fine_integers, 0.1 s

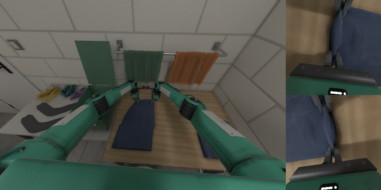R 745 -41 819, -6 26 -96, 100 0 -6, 8. L 744 91 818, -7 -26 -96, -100 1 7, 11. Base. Camera 135 6 1556, 68 5 -73, 7 -100 0
74526,-4071,81860,-20618,-20472,-2125,796,74359,9133,81768,20560,-20513,1980,1121,0,0,0

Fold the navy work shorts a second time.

74136,-4161,82059,-20649,-20504,-2097,430,73904,9193,81884,20583,-20557,2052,528,-2,11,2
